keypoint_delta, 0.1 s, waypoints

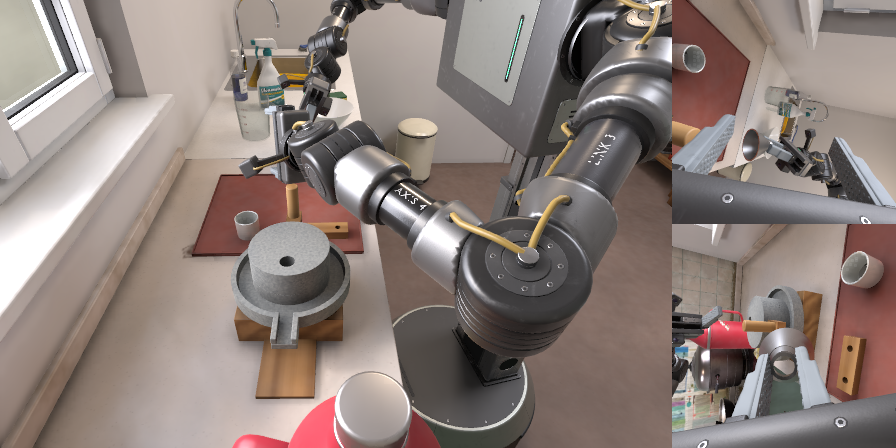R -75 418 879, -21 46 -87, -33 80 50, 24. L -109 336 668, -44 33 84, -5 -94 34, 95. Base. Camera 659, 0 62 79, 100 0 0

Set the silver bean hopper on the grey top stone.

R495490498491488501511454472 L513516539506456494501467533 B500500500
